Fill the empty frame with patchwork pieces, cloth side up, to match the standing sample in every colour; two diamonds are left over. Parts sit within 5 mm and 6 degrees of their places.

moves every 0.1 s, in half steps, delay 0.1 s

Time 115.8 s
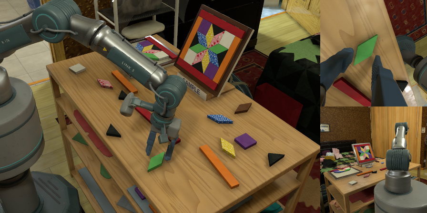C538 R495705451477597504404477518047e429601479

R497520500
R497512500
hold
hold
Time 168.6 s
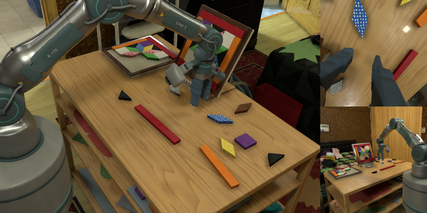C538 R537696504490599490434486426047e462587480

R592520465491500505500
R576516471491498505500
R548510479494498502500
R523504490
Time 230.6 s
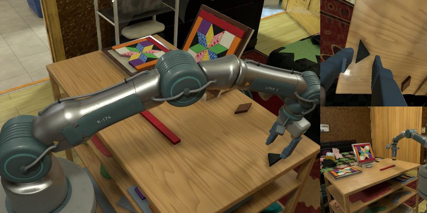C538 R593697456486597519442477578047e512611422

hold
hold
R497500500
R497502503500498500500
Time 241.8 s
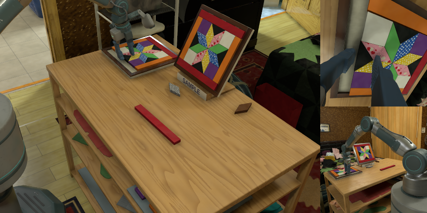C538 R468703612519597514581476554043e396593545

R510446454502500499500
R517456422
R523472395500498497500
R527488381
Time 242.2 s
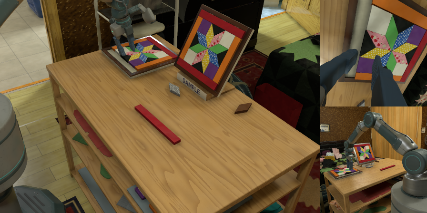C538 R470693603520597514581476554038e394585538

R530496376
R530498376502498499500
R528498374
R528496374500498497500
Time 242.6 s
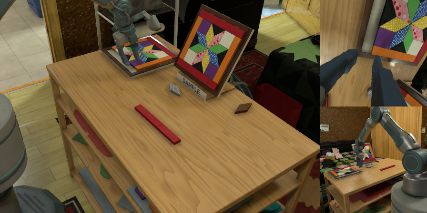C538 R477692578521597515580474555038e395578525

R527496376
R527500376500500497500
R527506376
R530512376500498497500
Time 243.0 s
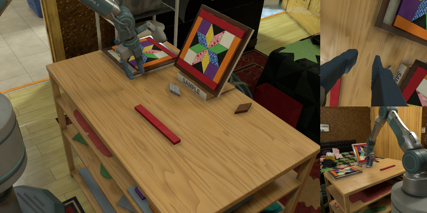C538 R483692551522596517578472555038e397573511

R530518376
R527524376499498498500
R525524385499498498500
R521522402500500497500
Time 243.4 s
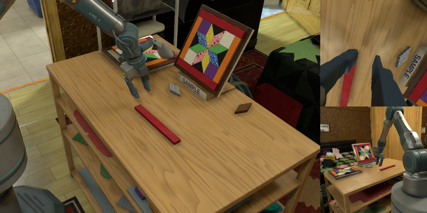C538 R489696525523596518577471556038e402574499

R513514433500500497500
R505506464
R501500486
hold
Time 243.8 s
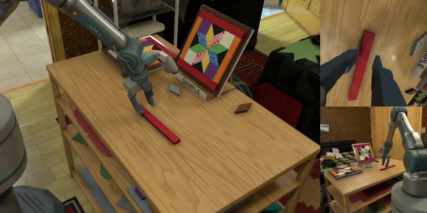C538 R493700510524595518577470557038e405577492

R497498500
hold
hold
hold
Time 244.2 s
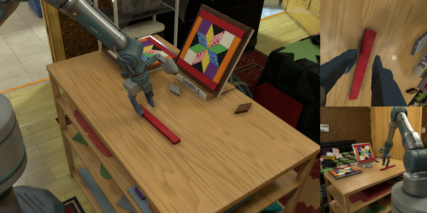C538 R493700509524595518577470557038e405577492

R498498501
R498500501
R497508503
R497516503
R497522503
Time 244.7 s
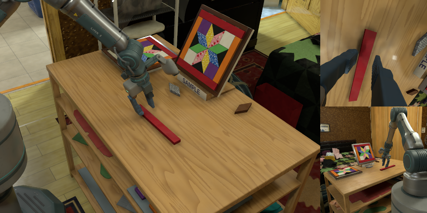C538 R493702509524595518577470557038e406577492

R498524501
R497522500
R497520500
R499510498
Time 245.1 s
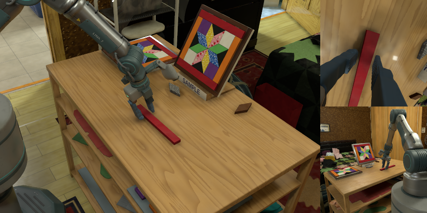C538 R493708510524595518577470557038e408580492

R499504498
hold
R496498498
R496498498500500500486
hold
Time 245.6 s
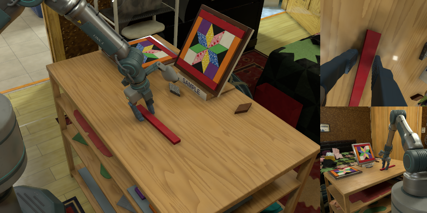C538 R493709510524595518577470557037e409581492

R497498500
hold
hold
R498496501500500500495
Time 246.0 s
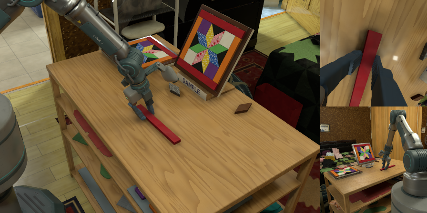C538 R493709509524595518577470557028e409581492

hold
hold
hold
R497492500
R497482500
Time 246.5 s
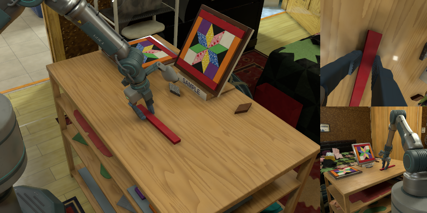C538 R493709510524595518577470557028e409581492

R495462504
R492442515
R480428544
R468426573
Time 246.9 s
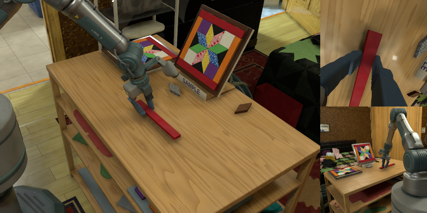C538 R493702511524595518577470557028e406577493

R459442596
R454462612500502500500
R452482619
R452490619
